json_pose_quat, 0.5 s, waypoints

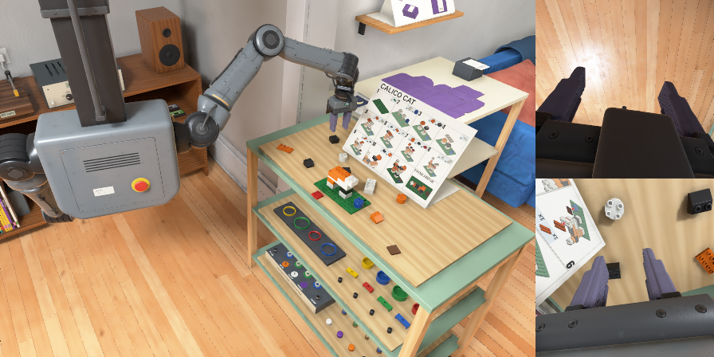R 190 -794 918, 0 1 -100, -9 100 1, 44. L 535 176 602, 0 0 -100, 0 -100 0, 94. Base. Camera -1026 -94 1755, 74 -26 -62, -31 -95 2
{"right": {"position": [0.190, -0.794, 0.918], "rotation": [0.001, 0.045, -0.999, -0.004], "gripper": 0.044}, "left": {"position": [0.535, 0.176, 0.602], "rotation": [0.000, -1.000, 0.000, 0.000], "gripper": 0.094}, "base": [0.000, 0.000, 0.000]}

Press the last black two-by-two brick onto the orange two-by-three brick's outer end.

{"right": {"position": [0.268, -0.826, 0.860], "rotation": [-0.002, 0.005, -1.000, 0.001]}, "left": {"position": [0.534, 0.176, 0.602]}}
